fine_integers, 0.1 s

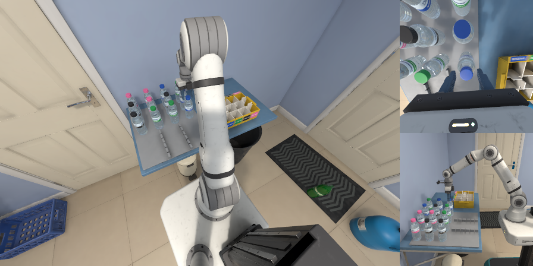R 599 -160 181, 1 0 -100, -6 -100 0, 51. Base. Camera -12 113 692, 52 -30 -80, -50 -86 0
59902,-15998,18063,-31373,972,-204,5051,0,0,0

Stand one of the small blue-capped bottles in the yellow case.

59918,-15998,17337,-31376,974,-227,5051,-1,0,0
